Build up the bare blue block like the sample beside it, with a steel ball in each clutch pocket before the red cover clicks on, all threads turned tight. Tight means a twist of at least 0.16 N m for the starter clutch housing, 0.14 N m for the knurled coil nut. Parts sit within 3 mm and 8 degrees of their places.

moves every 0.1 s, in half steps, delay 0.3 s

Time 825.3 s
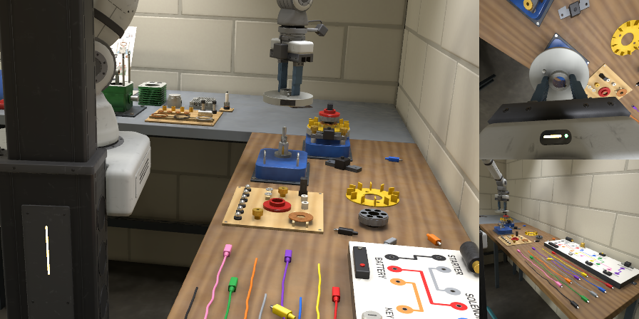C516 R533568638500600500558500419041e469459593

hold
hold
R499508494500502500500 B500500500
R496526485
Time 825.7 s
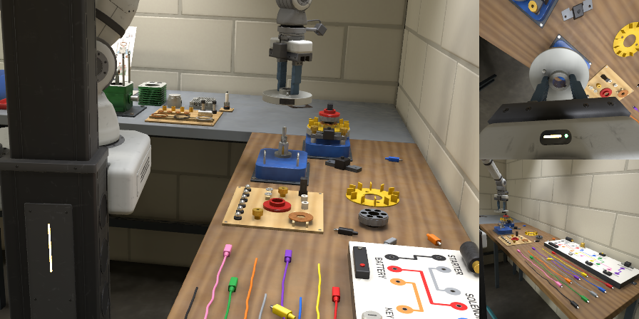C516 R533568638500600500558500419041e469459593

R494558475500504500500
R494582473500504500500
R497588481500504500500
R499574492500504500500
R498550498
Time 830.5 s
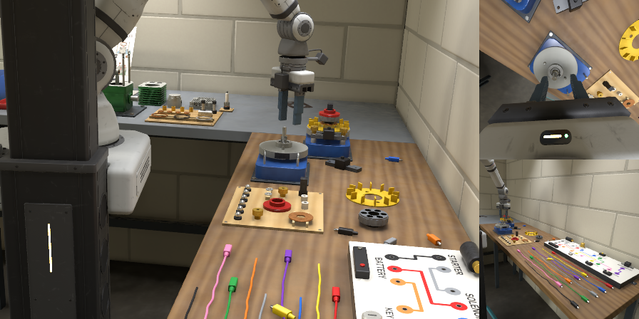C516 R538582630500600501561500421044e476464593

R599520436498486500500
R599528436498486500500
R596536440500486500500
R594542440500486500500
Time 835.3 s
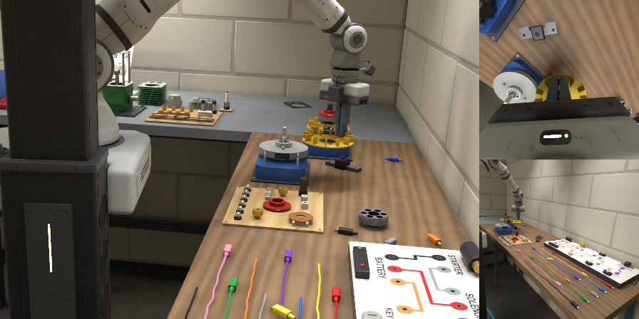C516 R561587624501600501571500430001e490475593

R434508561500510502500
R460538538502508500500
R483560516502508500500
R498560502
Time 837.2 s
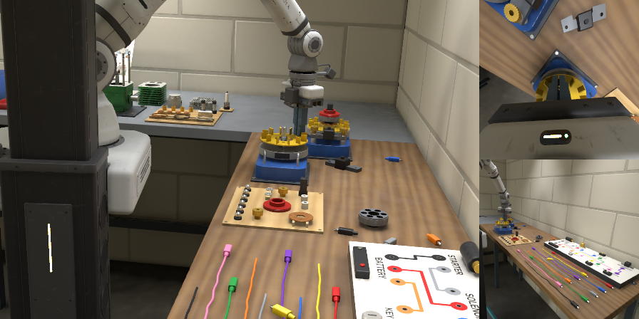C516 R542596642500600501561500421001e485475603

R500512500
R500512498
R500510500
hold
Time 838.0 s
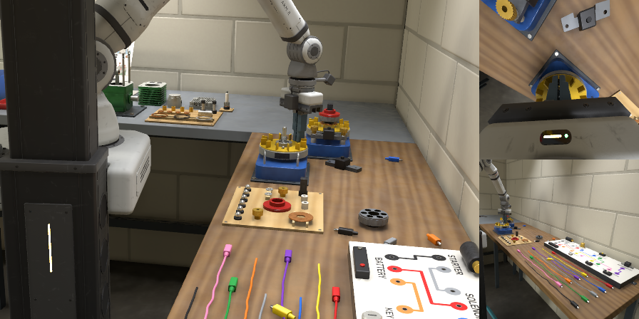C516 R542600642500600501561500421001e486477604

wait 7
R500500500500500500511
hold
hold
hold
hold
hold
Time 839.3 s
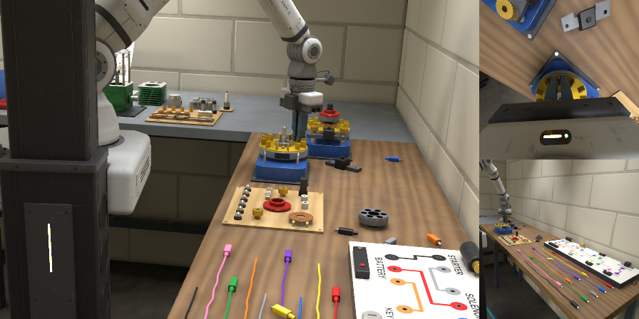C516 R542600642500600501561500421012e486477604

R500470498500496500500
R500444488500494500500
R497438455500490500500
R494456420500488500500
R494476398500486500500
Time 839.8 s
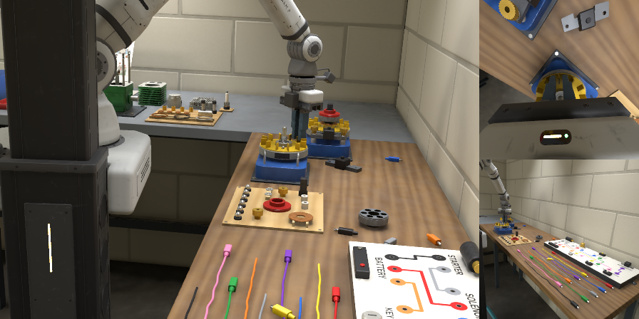C516 R542595641500600501563500422012e484474602

R493488392500486500500
R491498389498488502500
R493502390498488502500
R493508390498486500500
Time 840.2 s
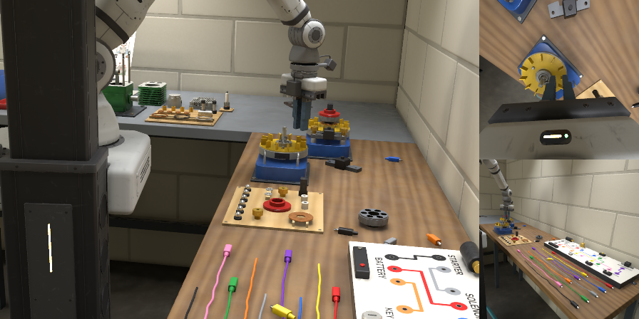C516 R541588623501600501569501428012e481466591

R493510390500486500500
R491512389500486500500
R493512390500488500500
R491514389498486500500
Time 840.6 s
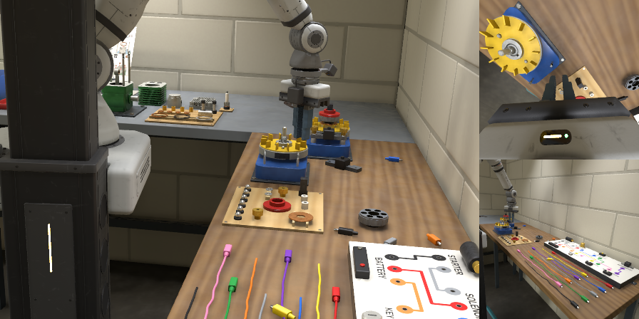C516 R540590601500600501576500435012e480463580

R493518390498486500500
R493520392498486500500
R493522392498488500500
R493522392498488500500
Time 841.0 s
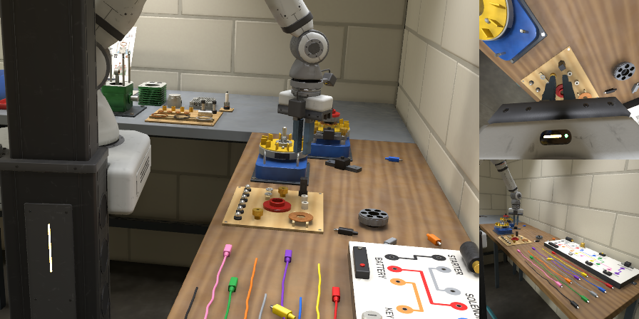C516 R538593578500600501582500442012e481461570

R492524396500488500500
R494526408500488500500
R495524426498490500500
R498522449
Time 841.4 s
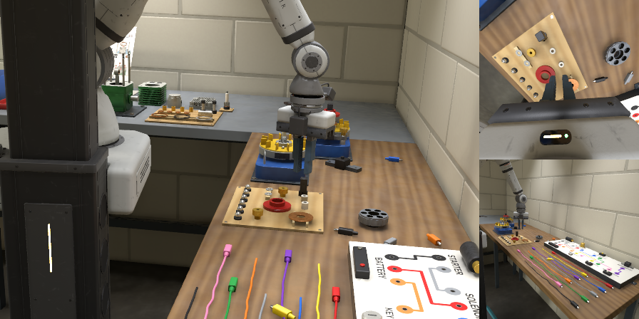C516 R537597557500600501586500450012e483463559

R497518467498496500500
R499512484
hold
R500500500
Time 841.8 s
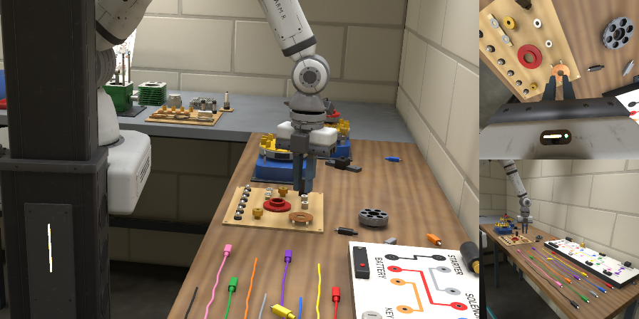C516 R536602545501600500589500454012e486465552

hold
R500500500
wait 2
R500508500500500500540
R500518500500500500540
R500524500500500502540
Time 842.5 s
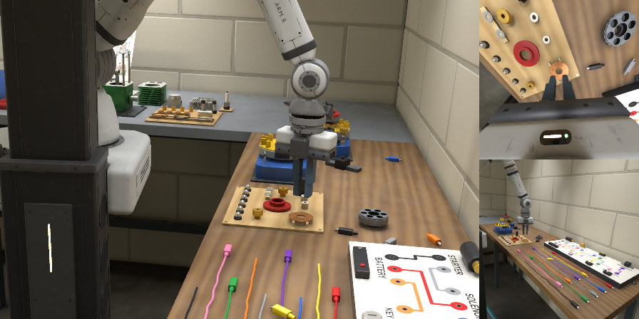C516 R536603544501600500589499454012e486466552

R500524500500500500540
R500522500500500500534
R500522500
R502522500
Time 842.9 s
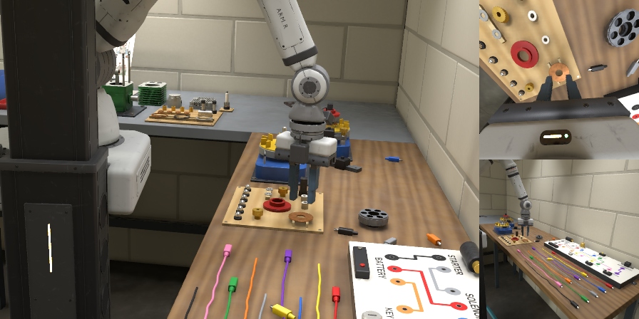C516 R536607544500600500589500454035e489468552

R500524500
R500522500
R500520500
R500514500
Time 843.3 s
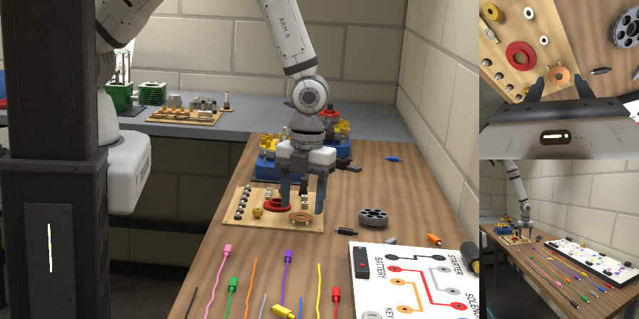C516 R537611544500600500589500454060e492471551

R500508500
hold
hold
hold
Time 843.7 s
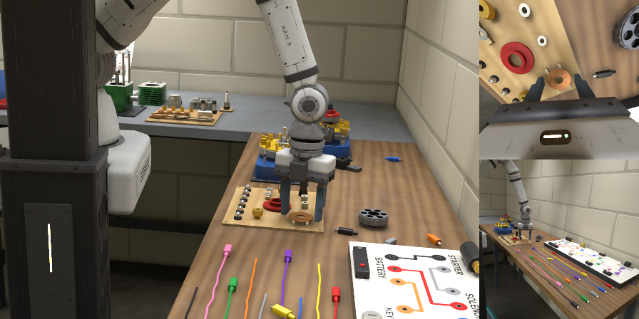C516 R536614544500600500589500454060e494473551

R500500500500500500477
hold
hold
hold
hold
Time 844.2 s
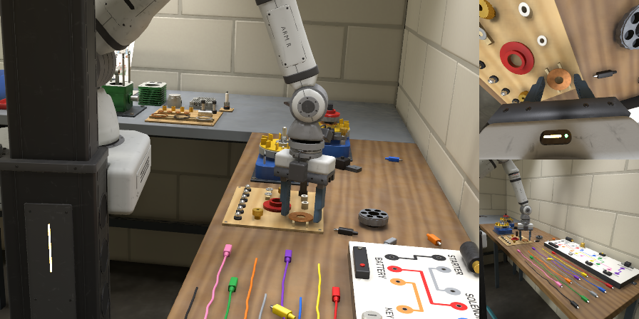C516 R536615544500600500589500454049e494473551

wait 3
R500470512
R500442528
R497426558
R495434584
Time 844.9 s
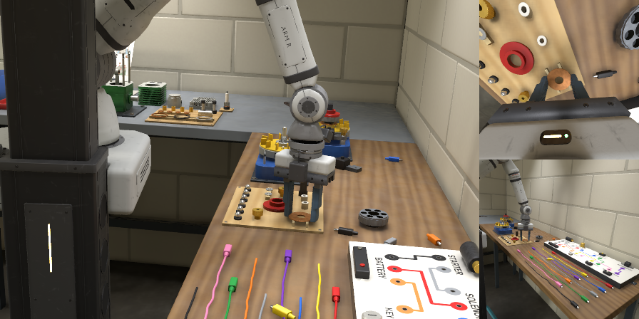C516 R536614544500600500589500454045e493472551

R496442601
R498446607
R495452609
R495458611
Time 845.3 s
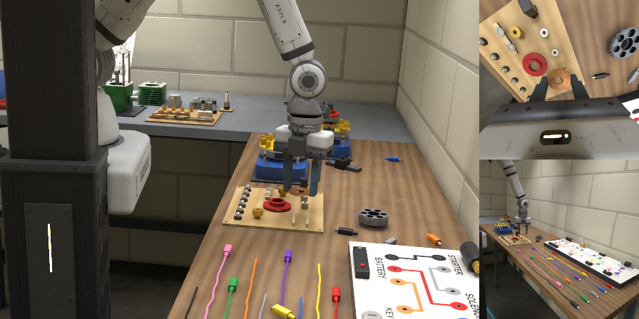C516 R536601557500600500589499454045e484464561

R495462611
R497464613
R497468613
R496472615
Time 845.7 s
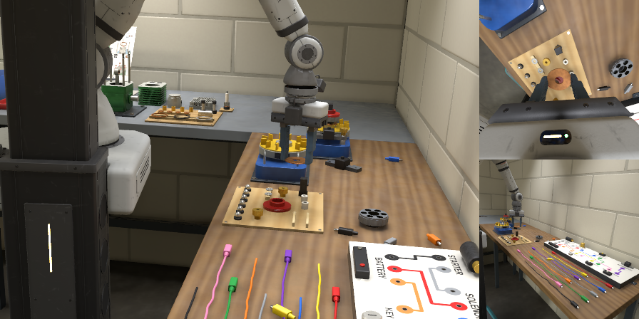C516 R535592579500600499589499454045e477459572

R496474615
R494478616
R494484616
R496492615
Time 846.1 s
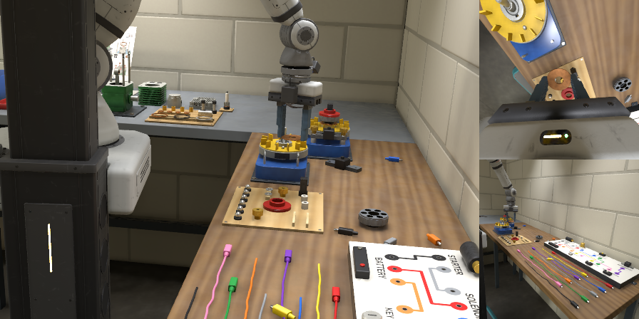C516 R534585602500600500589500454045e474459581

R497504599
R498514579
R499524548
R500526526
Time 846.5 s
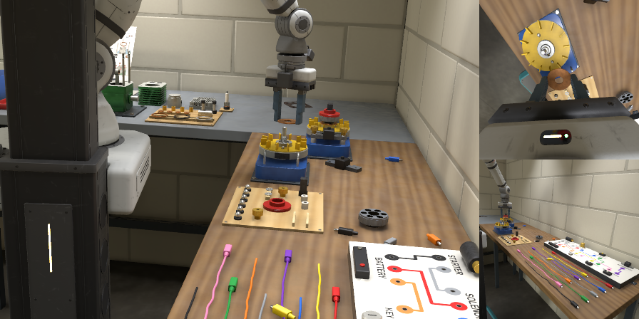C516 R532583625500600500589500454045e473462592

R499520508
hold
hold
hold
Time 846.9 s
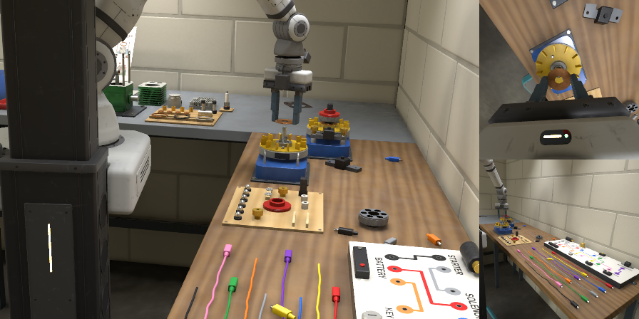C516 R532587634500600500589500454045e476465596

hold
R500502500
R500504500
R500508500
R500510500
R500512500
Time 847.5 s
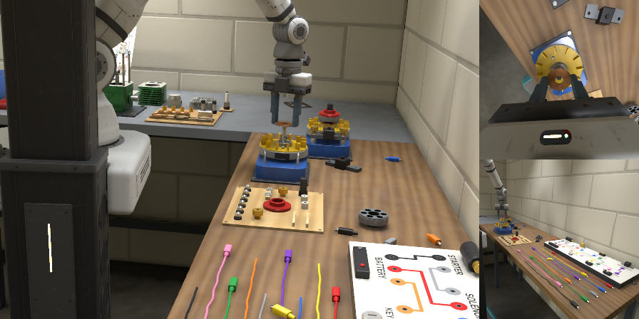C516 R532588634500600500589500454045e476465597

R500512500
R500510500
R500510500
R500512500
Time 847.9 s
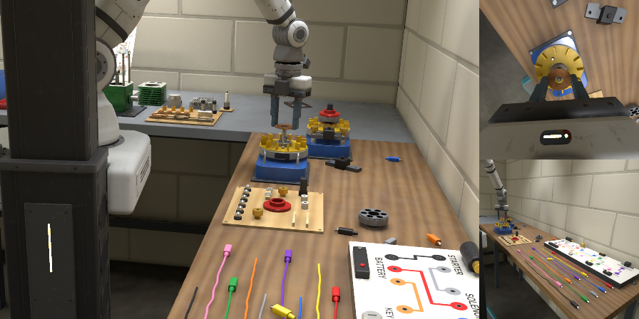C516 R532590634500600500589500454045e477466597

R500512500
R500512500
R500512500
R500512500
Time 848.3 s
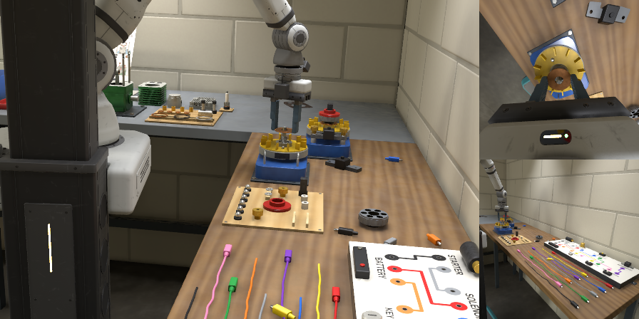C516 R532593634500600500589500454045e478467598

R500512500
R500512498
R498512498
R500512500
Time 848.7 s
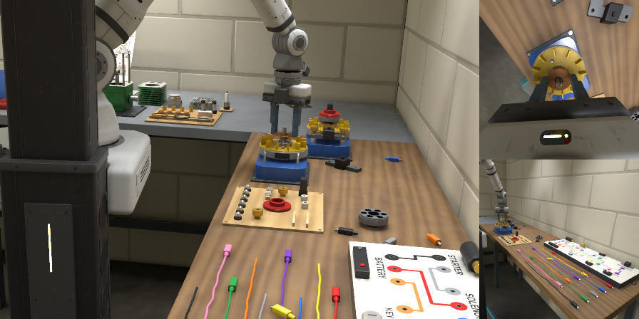C516 R532595634500600500589500454045e479469599

R500512502
R500512500
R500508500
hold
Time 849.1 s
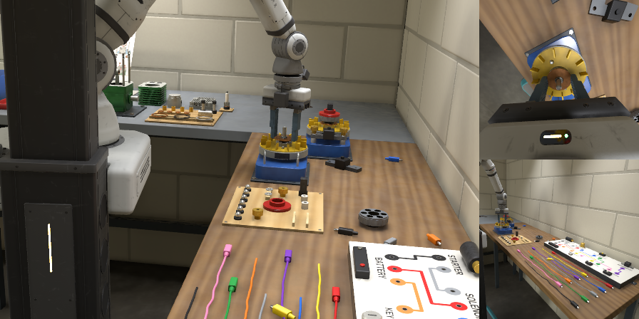C516 R532598634500600500589500454045e481470600

R500502500
hold
hold
R500502500502502500510
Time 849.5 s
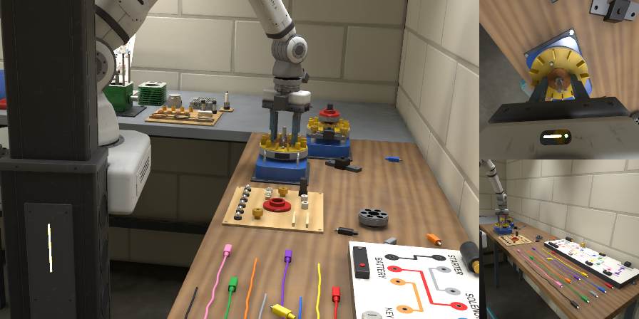C516 R532599634500600500589500454045e481470600

hold
R500502500500500500500
hold
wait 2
R500468500500498500504
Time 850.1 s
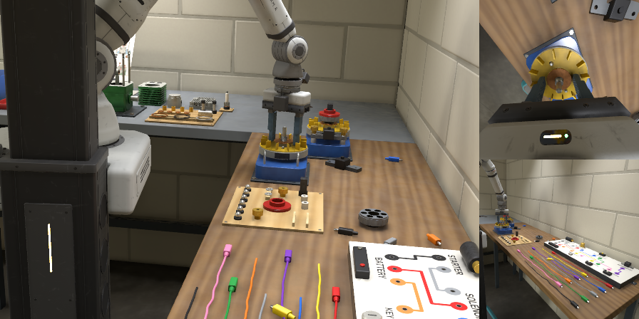C516 R532599634500600500589500454055e481470600

R503436496500494500500
R512420476500490500500
R522432447500488500500
R537460421500488500500
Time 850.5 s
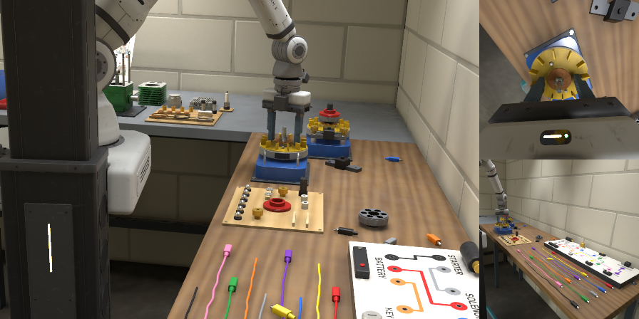C516 R532595634500600500589500455059e478467598

R543486404500488500500
R549506396500486500500
R550514397500486500500
R550518397498486500500
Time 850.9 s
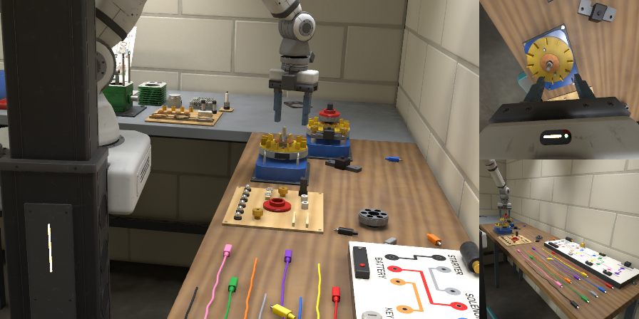C516 R537584622500600501593500462059e477463589

R549520396498486500500
R549522396498486500500
R548526398500488500500
R548528398500488500500
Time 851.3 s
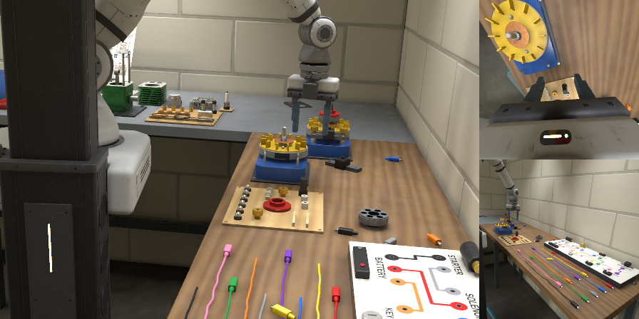C516 R547587602500600501596500472059e484465580

R546530398500488500500
R546530398498486500500
R546532400498486498500
R548536400498486498500
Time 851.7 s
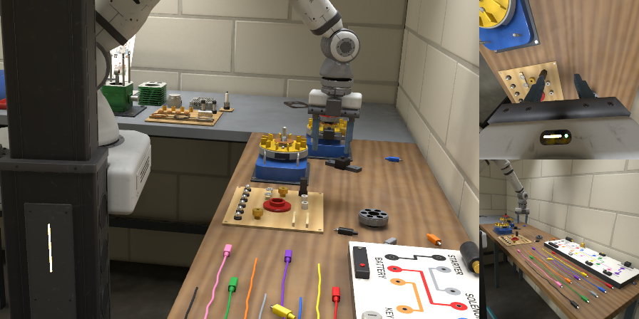C516 R557592581500600501598501480059e492470570

R545536404500488500500
R540536415500488500500
R533532432500490500500
R523528453498494498500
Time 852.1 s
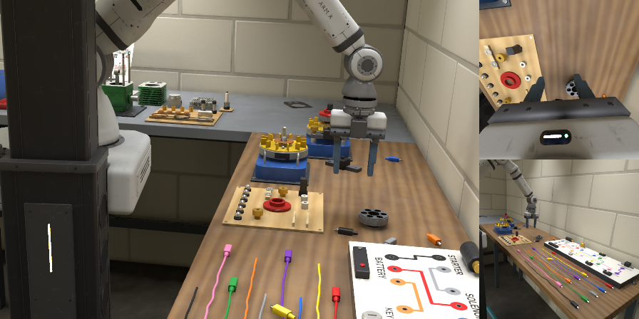C516 R567599561500600500600500490059e500478560

R515522470
R506514487
hold
hold
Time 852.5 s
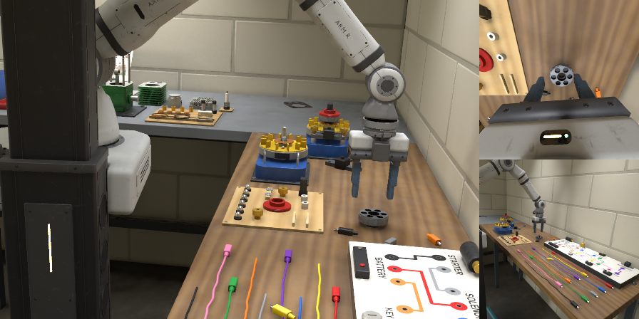C516 R573605548500600501600500496059e505485554

hold
hold
R500514500500500500511
R500528500
R500540500
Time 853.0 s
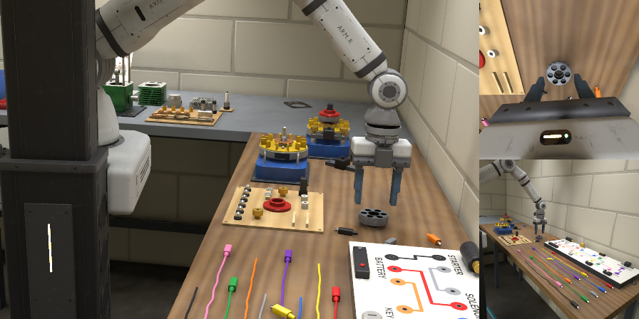C516 R574606547501600500600499496059e505485554

R500538500
R500528500
R500518500
hold
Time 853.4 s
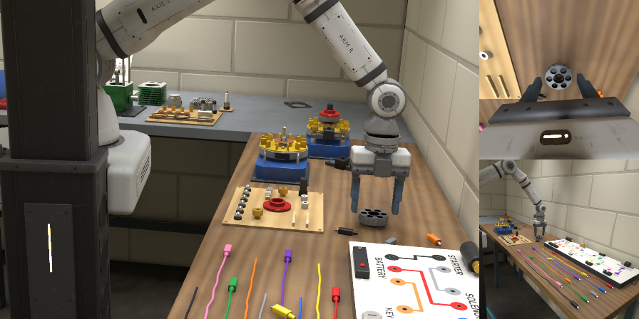C516 R574613547500600500600500496070e507489554

hold
hold
R500500500500500500477
hold
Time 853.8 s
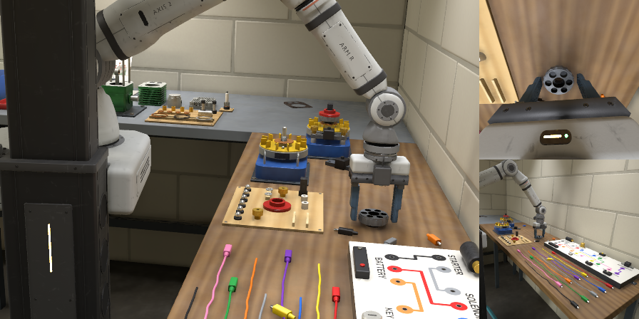C516 R574615547500600500600500496070e508491553

hold
hold
hold
hold
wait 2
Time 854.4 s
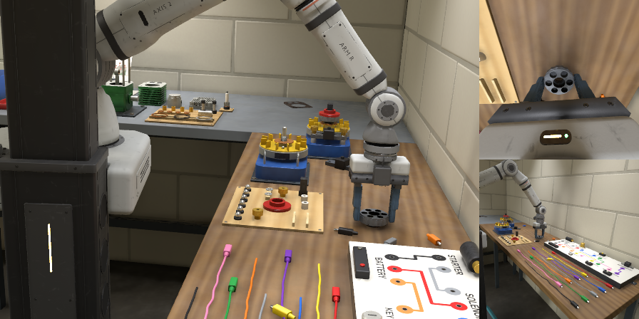C516 R574615547500600500600500496059e508491553

R494478515
R485456534
R472440560500502500500
R462442577
R458448589500502500500
R457452593500502500500
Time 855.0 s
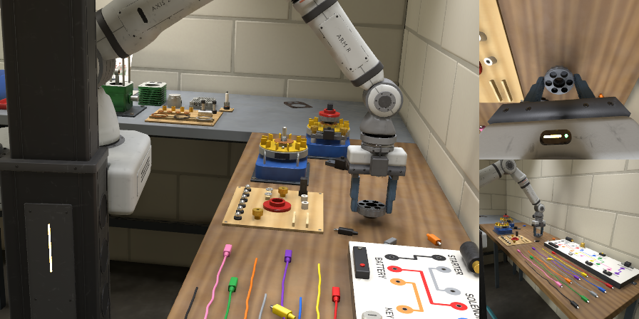C516 R571609553501600500600499495059e505485557

R457454593
R457456593502504502500
R455458592
R455460592500504500500
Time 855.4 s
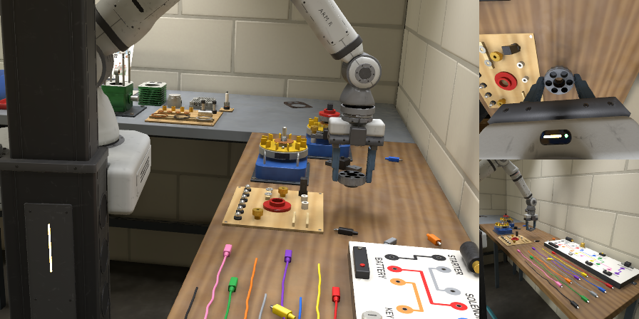C516 R562599571501600500600499494059e496474567

R455460594
R455462594500502500500
R455464594502502502500
R457466595502504500500
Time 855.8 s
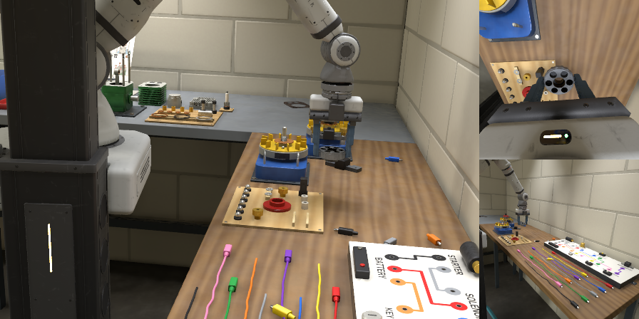C516 R553591590501600500600499491059e488467576

R455468596
R454470598500502500500
R454476598500502502500
R457482596502504500500
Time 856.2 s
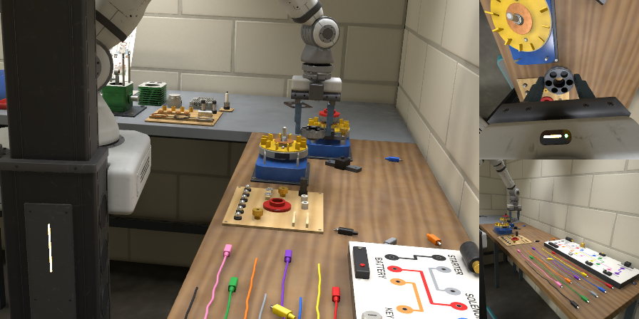C516 R544584609501600500599499489059e479463584

R459494583
R467504568
R479518541
R490524523500502502500
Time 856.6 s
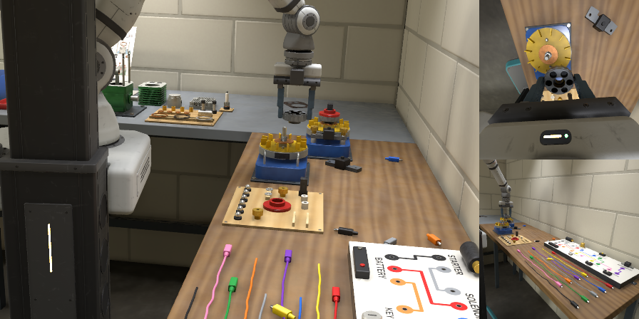C516 R535581628501600501599499487059e474462591

R497516506
R500506502500500500500
hold
hold
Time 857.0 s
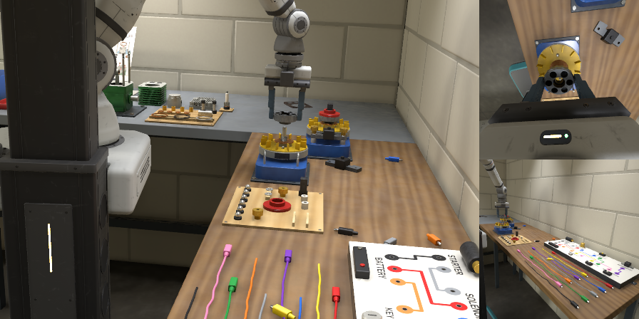C516 R532585634500600500599500486059e475464596

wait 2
R500502498
R500506500
R500510500
R500510500
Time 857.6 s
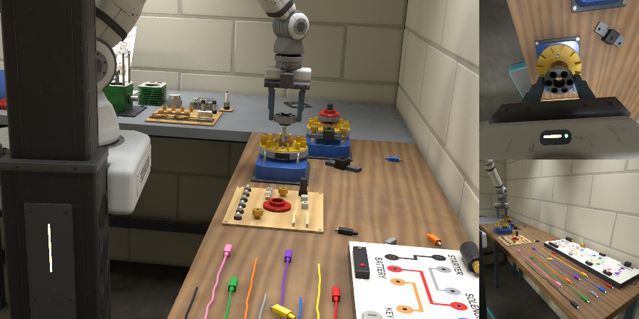C516 R532585634500600500599500487059e475464596

R498510498
R498510498
R500512500
R500512500
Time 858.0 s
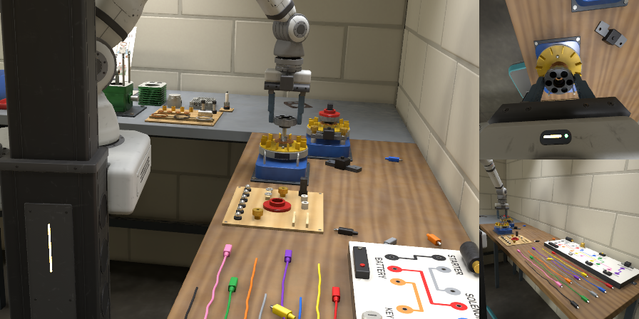C516 R532587634500600500599500487059e476465596

R500512500
R500510500
R500510500
R500510500
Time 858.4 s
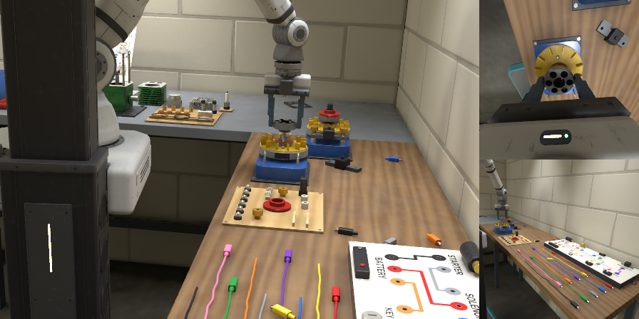C516 R532590634500600500599500487059e477466597

R498510500
R500510500
R500510500
R500508500
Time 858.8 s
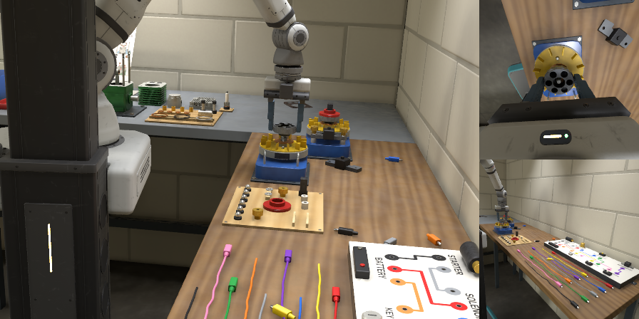C516 R532592634500600500599500487059e478467598

hold
hold
R500502500500546500500
R500502502500592500500
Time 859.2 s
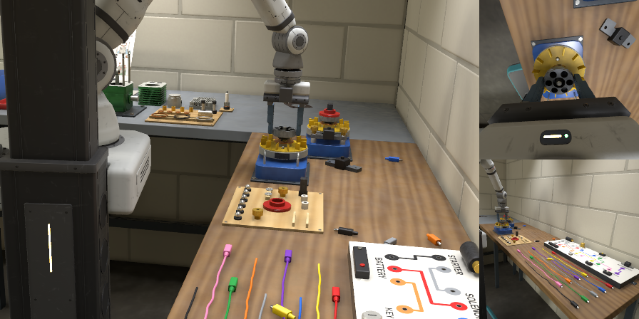C516 R532594634500600500599500487059e479468598

R500502502500618500500
R500502502500620500500
R500502502500622500500
R500502502500622500500
